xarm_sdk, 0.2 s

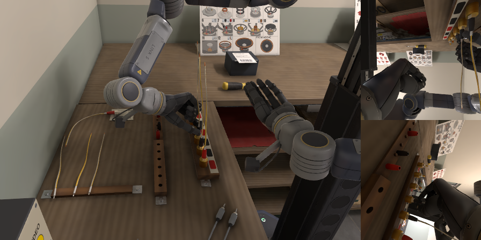R 317 -42 65, -72 32 -62, -41 -91 0, 2, tips 15 34 124, 16 59 125, 6 44 74, -10 41 66, -22 39 59. L 202 -13 196, 34 -82 46, 48 57 66, 0, tips 15 -41 123, 22 -51 126, 4 -50 125, -12 -51 122, -27 -53 109. Base. Camera 466 542 493, -14 -82 -56, -99 15 3
right.set_servo_cartesian([317.2, -42.0, 64.7, -179.9, 51.8, -24.0])
right.set_gripper_position(18)
right.move_thumb(14.5, 34.3, 124.0)
right.move_index(15.6, 59.1, 125.5)
right.move_middle(6.4, 43.7, 73.8)
right.move_ring(-9.8, 40.5, 66.0)
right.move_little(-21.6, 39.1, 59.1)
left.set_servo_cartesian([201.5, -12.5, 196.4, 55.1, 36.0, 0.0])
left.set_gripper_position(0)
left.move_thumb(14.6, -41.3, 123.5)
left.move_index(21.5, -50.9, 125.7)
left.move_middle(4.5, -49.7, 124.6)
left.move_ring(-12.3, -51.1, 121.7)
left.move_little(-27.4, -52.9, 109.4)
base.move(0.0, 0.0, 0.0)

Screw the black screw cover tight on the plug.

right.set_servo_cartesian([316.0, -41.5, 63.3, -180.0, 51.8, -41.1])
right.set_gripper_position(0)
right.move_thumb(15.5, 32.3, 124.0)
right.move_index(16.6, 54.1, 125.5)
right.move_middle(6.4, 43.7, 73.9)
right.move_ring(-9.9, 40.5, 66.0)
right.move_little(-21.4, 39.1, 58.5)
left.set_servo_cartesian([201.6, -11.5, 196.4, 55.1, 36.0, 0.0])
left.move_thumb(14.7, -43.6, 122.9)
left.move_index(20.7, -47.7, 124.7)
left.move_middle(4.5, -49.2, 124.4)
left.move_ring(-12.3, -51.3, 121.7)
left.move_little(-27.1, -53.0, 109.3)
base.move(0.1, 0.0, 0.0)
